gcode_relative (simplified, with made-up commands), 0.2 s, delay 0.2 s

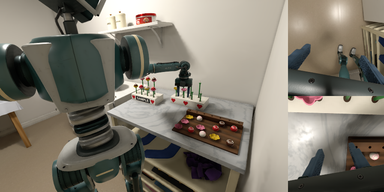R 211 -604 129, 1 0 -100, -74 -67 -1, 56. L 473 317 269, 0 0 -100, 0 -100 0, 110. Base. Camera -513 -33 508, 87 -32 -38, -38 -92 -8

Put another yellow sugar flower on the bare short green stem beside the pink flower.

T1 G91 G1 X-38.8 Y12.6 Z-20.1 A0.0 B0.2 C4.1 S56.1
